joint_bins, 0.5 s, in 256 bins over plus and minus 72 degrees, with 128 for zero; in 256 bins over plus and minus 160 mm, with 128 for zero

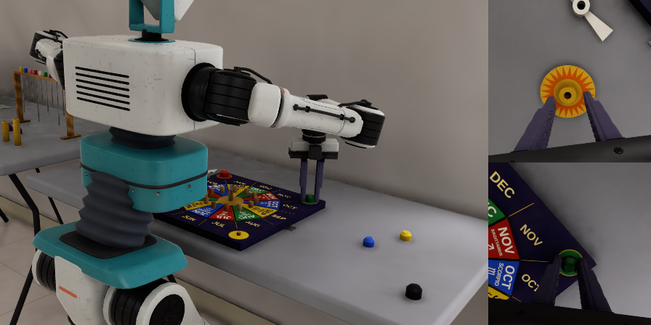R joints 74 32 -83 86 -103 87 13, 508 -158 33, 1 0 -100, 64 -77 0, 27. L joints 106 72 -122 109 89 -72 -2, 403 380 52, 0 0 -100, -62 -79 0, 48. Torso joints 297. Base. Camera -773 -906 573, 76 58 -29, 62 -79 4

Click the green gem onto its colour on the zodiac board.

130 129 129 131 129 131 130 0 128 129 128 129 127 128 128 96 129 128 128 128
